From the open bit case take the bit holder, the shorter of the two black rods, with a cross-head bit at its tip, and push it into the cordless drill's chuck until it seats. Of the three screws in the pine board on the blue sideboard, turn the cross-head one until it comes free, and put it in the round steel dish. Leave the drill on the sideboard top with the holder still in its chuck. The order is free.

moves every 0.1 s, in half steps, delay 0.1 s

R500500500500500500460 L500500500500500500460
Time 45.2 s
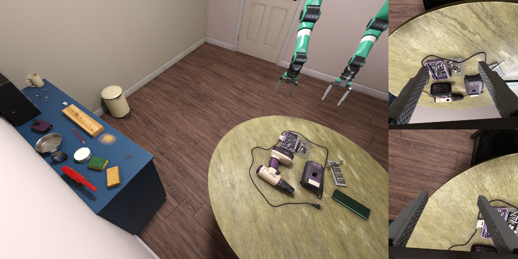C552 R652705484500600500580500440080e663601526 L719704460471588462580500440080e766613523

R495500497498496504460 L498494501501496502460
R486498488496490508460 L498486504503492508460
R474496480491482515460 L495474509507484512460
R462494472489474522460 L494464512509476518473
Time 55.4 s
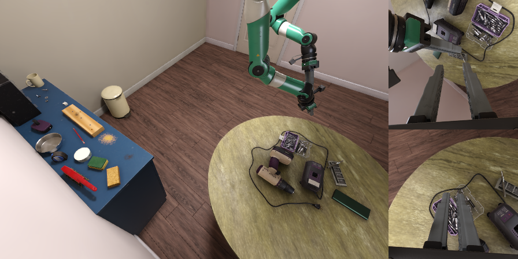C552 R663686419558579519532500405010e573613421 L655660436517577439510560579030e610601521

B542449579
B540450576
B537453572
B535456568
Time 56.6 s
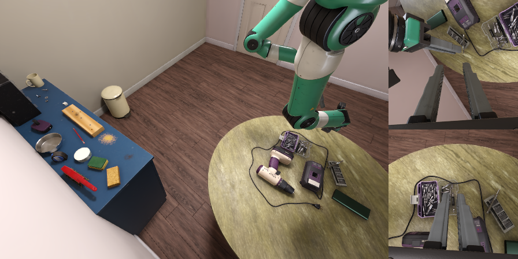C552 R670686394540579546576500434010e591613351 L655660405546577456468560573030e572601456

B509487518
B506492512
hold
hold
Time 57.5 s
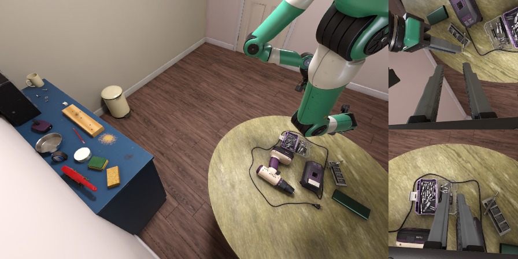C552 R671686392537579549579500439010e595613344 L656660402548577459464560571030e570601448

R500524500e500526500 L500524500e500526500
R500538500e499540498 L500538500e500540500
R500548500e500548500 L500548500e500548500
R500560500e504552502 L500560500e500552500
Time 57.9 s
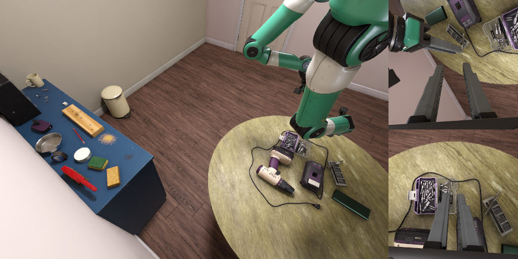C552 R671690392537579549579500439010e595617344 L656664402548577459464560571030e570604448

R500564500e504552502 L500564500e502556499
R500564500e504554502 L500564500e502556499
R500558500e503554500 L500558500e500556500
R500556500e500554500 L500556500e500554500
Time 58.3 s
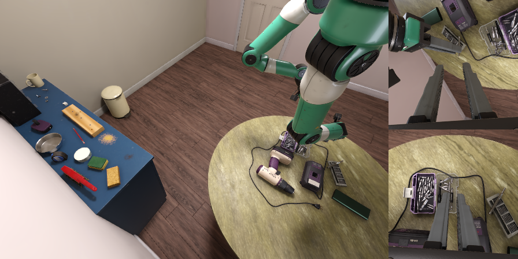C552 R671701392537579549579500439010e596625344 L656675402548577459464560571030e570613447

R500552500e500554500 L500552500e500554500
R500554500e500554500 L500552500e500554500
R500554500e500554500 L500554500e500554500
R500554500e500554500 L500554500e500554500
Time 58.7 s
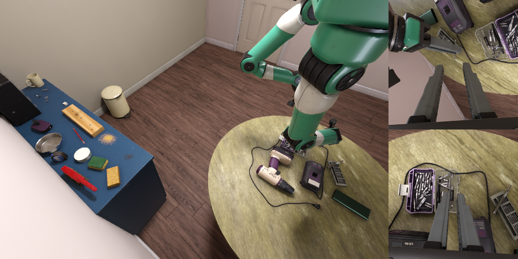C552 R671710392537579549579500439010e596634344 L656684402548577459464560571030e570622447

R500554500e500554500 L500554500e500554500
R500552500e499554498 L500552500e500554500
R500552500e500554500 L500552500e500554500
R500554500e500554500 L500554500e500554500
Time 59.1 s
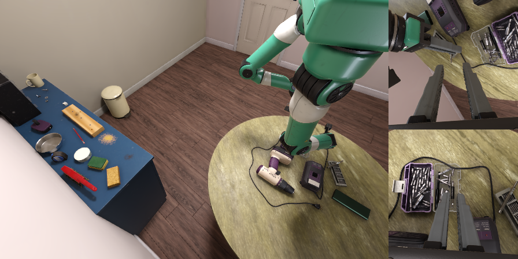C552 R671719392537579549579500439010e596643344 L656693402548577459464560571030e570631447

R500554500e500554500 L500554500e500554500
R500554500e500554500 L500554500e500554500
R500552500e500554500 L500554500e500554500
R500552500e500554500 L500552500e500554500
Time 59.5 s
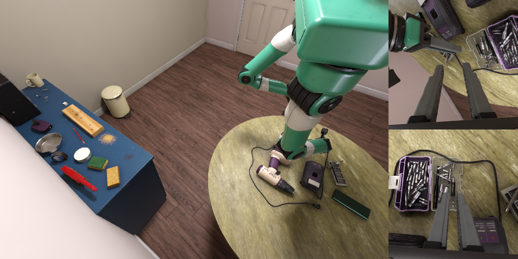C552 R671728392537579549579500439010e596652344 L656702402548577459464560571030e570640447

R500554500e500554500 L498554501e500554500
R500554500e500554500 L500552500e500554500
R500552500e497554500 L498552501e500554500
R500544500e496556498 L500544500e498554501
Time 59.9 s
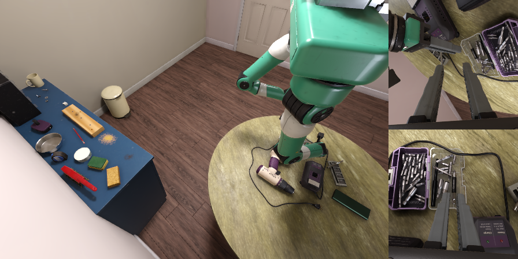C552 R671737392537579549579500439010e596661344 L656711402548577459464560571030e570649447

R500534500e493548498 L500534500e498546501
R500520500e496532498 L500522500e498530501
hold
hold
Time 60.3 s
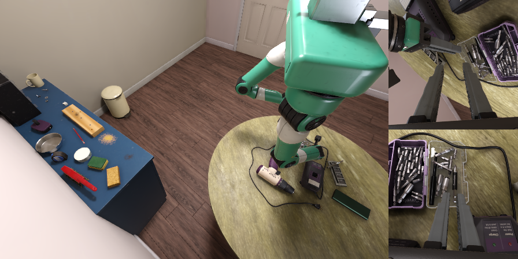C552 R671742392537579549579500439010e595669344 L656716402548577459464560571030e570657448

hold
R507512505500498500500
R513522510500496500500 L500500500
R518532513500494500500
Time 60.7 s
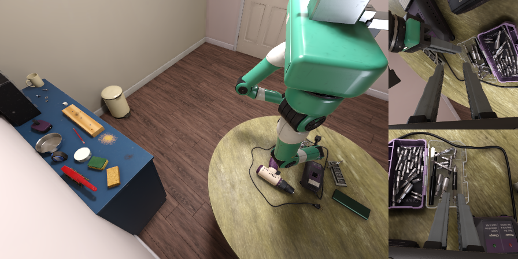C552 R672743392537579549580500439010e596670344 L655717402548577459464560571030e570657448

R520536515500492500500
R513536510
R508534507
hold
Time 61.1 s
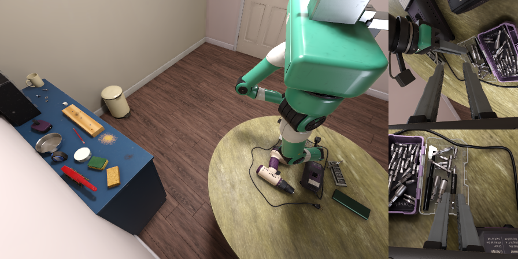C552 R675749395535579550582500442010e604667347 L656716402548577459464560571030e570657448

R500512500
hold
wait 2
R497512500
R497516500
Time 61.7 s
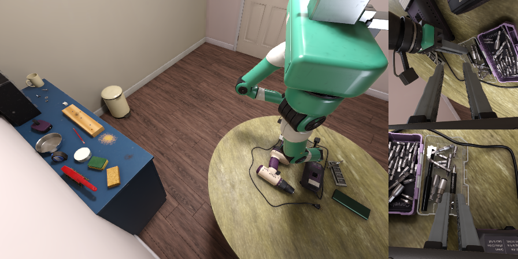C552 R675750395536578551582500442010e606666347 L655717402548577459464560571030e570657448

R497520500
R500514500
R497514500
R499514498
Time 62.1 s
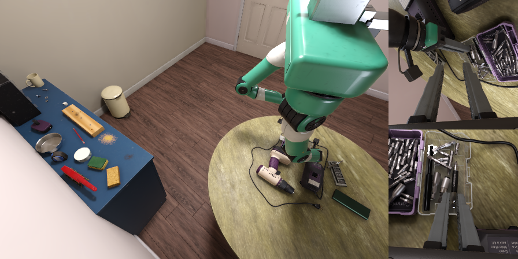C552 R675753395535579550582500443010e608665348 L656716402548577459464560571030e570658448

R500514500
R500514500
R500500500
hold
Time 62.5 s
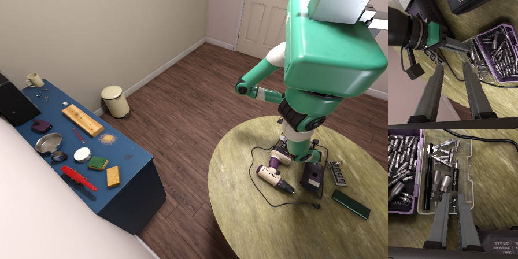C552 R675754395535578551582501443010e611664349 L655717402548577459464560571030e570657448

hold
hold
hold
hold
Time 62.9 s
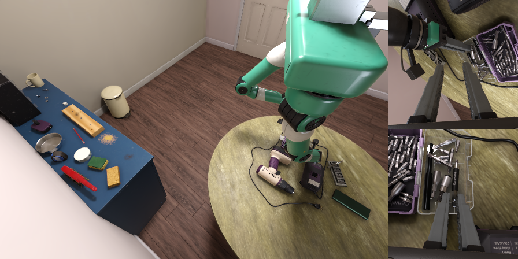C552 R675754395535579550582500442010e610665349 L656717402548577459464560571030e570658448

R500500500500500500489
hold
hold
hold
hold
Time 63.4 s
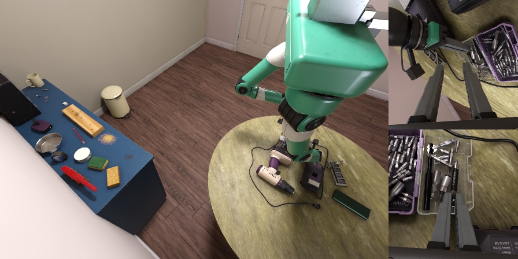C552 R675754395535579550582500442005e610665349 L656717402548577459464560571030e570657448

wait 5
R500478500
R499456498
R492432493502504499500
R482422487504512502500
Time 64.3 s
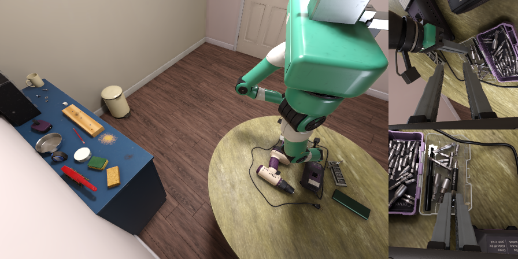C552 R675750395535579550582500443005e607666348 L656717402548577459464560571030e570657448

R465428472508522504500
R452442462513530507500
R440454453519536508500
R437458450519538508500
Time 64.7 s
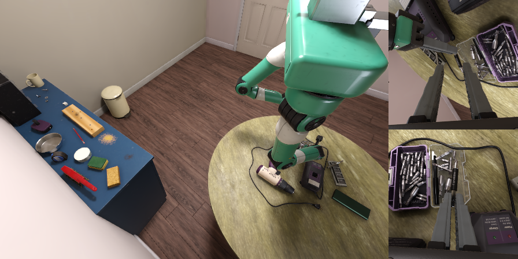C552 R669738390539578549574505433005e592670343 L656717402548577459464560571030e570657447

R439460452519538508500
R443462454516536508500
R452470462515530506500
R462476472512524506500
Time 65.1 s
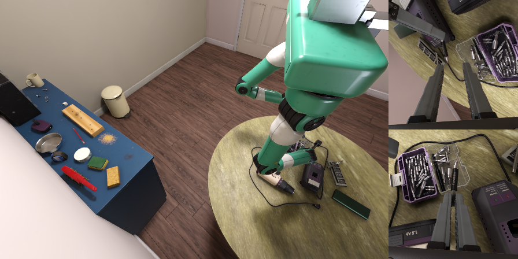C552 R659732382546575548558516420005e575672338 L656717402548577459464560571030e570657447

R478486482
hold
hold
hold
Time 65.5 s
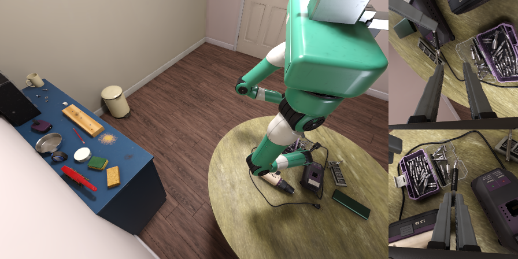C552 R655729379549574547551520416005e567671336 L656717402548577459464560571030e570657448

L503508482
L509518460500500503500
L518528432500500503500
L521534417498498504500
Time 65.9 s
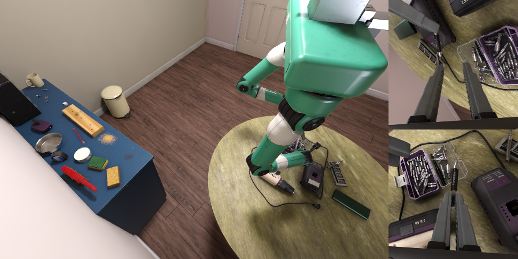C552 R655729379549574547551520416005e567671336 L656718399547578459464560571030e573659452

L520534420
L519532437
L518532458500500503500
L518534471
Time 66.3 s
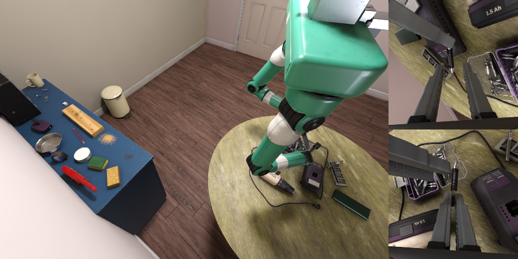C552 R655729379549574547551520416005e567671336 L660724386547578459462560571030e590665457

L520536477
L519534482
L514522489
hold
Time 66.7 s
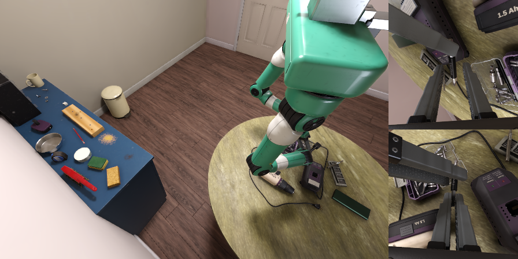C552 R655729379549574547551520416005e567671336 L663730383546579459462560571030e594667452

L502504499
hold
L500500500500500500470
hold
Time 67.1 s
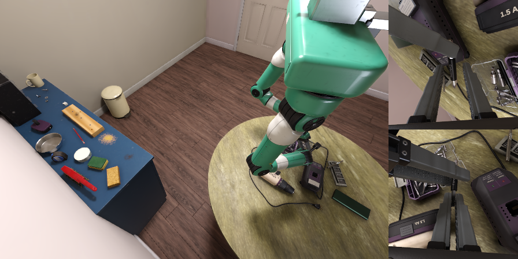C552 R655729379549574547551520416005e567671336 L664731382546579459462560571030e595668451

hold
hold
hold
hold
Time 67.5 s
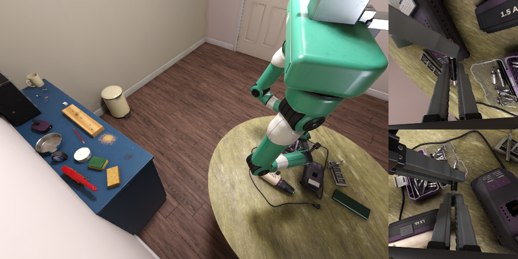C552 R655729379548574547551520416005e567671336 L664731382546579459462560571010e595668451

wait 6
R500500500500500500518
hold
hold
hold
hold
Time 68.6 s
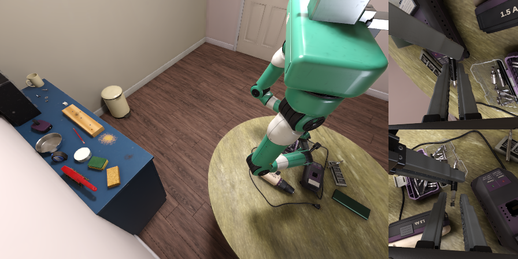C552 R655729379548574547551520416023e567671336 L664731382546579459462560571010e595668451

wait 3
R493492495
R483478485
R471468470497498500500
R458468454493492501500
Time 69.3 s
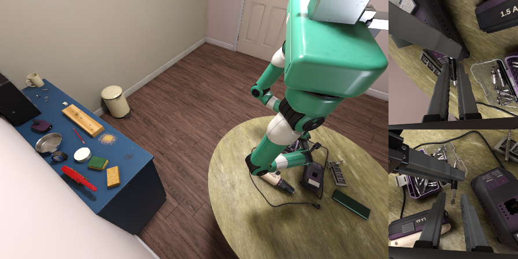C552 R654727378549574547551520416023e566670336 L664731382546579458462560571010e595668451

R449480446487482500500
R443498441482472499500
R438508445480466498500
R434512450480462498500
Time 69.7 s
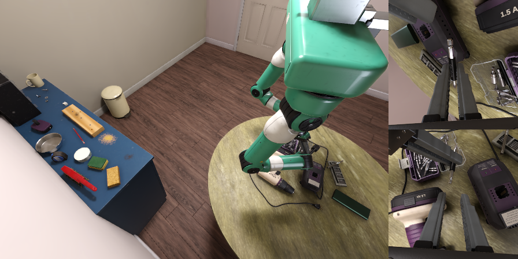C552 R645724369544577546559514421023e559669338 L664731382546579458462560571010e595668451

R434508458485460497500
R433504467488458494500
R434498476494458492500
R433496484495458491500
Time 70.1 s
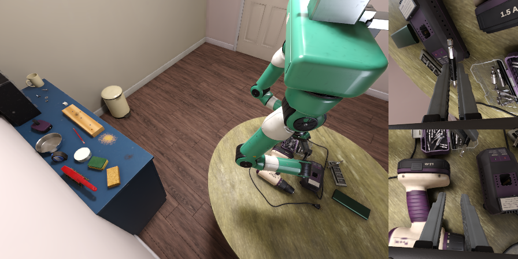C552 R634725362535580549576506435023e555668344 L664731382546579459462560571010e595668451

R433502487497464490476
R430512486498472491500
R433524484499482493500
R442528485
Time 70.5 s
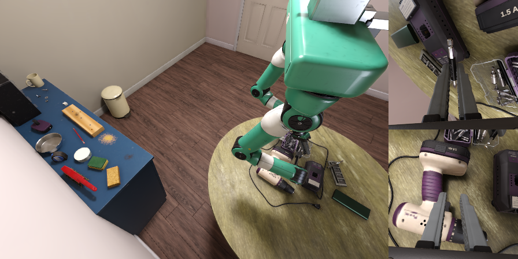C552 R623726359530579554587500451014e553666352 L664731382546579459462560571010e595668451

R458524490
R475516494500498500500
hold
R499502498
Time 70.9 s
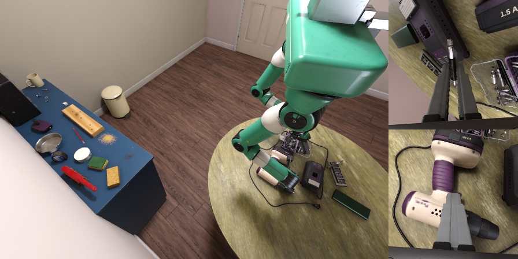C552 R616730357530578555589499454000e555664361 L664731382546579459462560571010e595668451

hold
hold
R502516499
R503534500500498500500
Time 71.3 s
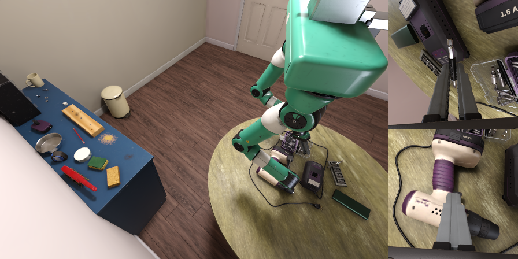C552 R616730357529578555589499454000e555664361 L664731382546579459462560571010e595668451

R504546502
R504546502498498501500
R503532500
R502516499
